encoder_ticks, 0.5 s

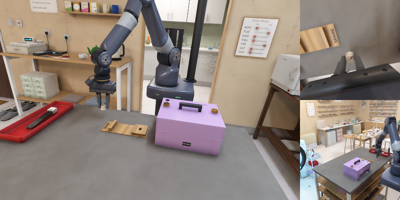R joints 36 44 93 0 43 -40, 418 -256 937, 0 0 -100, 9 -100 0, 27. Torso joints 591. Base. Camera 1094 84 1290, -91 -16 -39, -20 98 6
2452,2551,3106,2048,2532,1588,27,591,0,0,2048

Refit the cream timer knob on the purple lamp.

2306,2386,3238,2049,2573,1535,10,591,0,0,2048
